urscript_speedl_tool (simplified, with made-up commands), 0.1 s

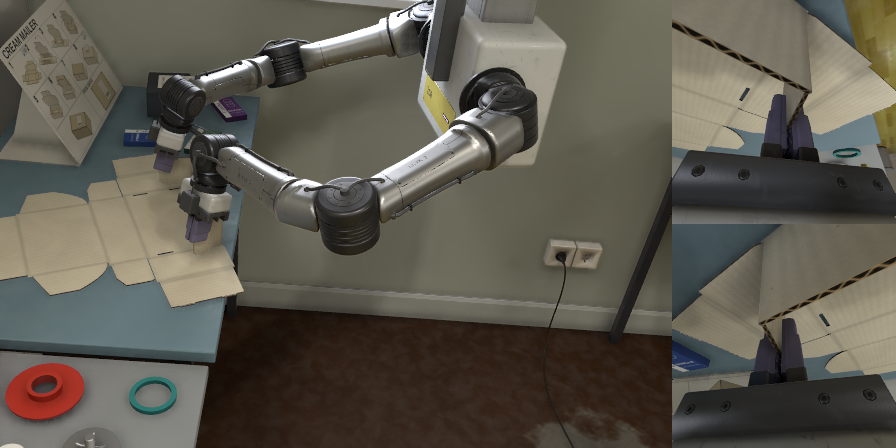R -298 908 1500, -26 96 -1, 3 0 -100, 2. L -187 907 1245, -18 97 -18, 72 0 -69, 2. Base. Camera 965, 5 57 82, 100 -10 0

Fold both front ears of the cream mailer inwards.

right: speedl(in_tool([0.026, 0.046, -0.008, -0.12, 0.03, -0.56]), a=5)
right: rq_move(246)
left: speedl(in_tool([0.005, -0.019, 0.006, 0.17, 0.05, 0.60]), a=5)
left: rq_move(246)
set_base([0.000, 0.000, 0.00])
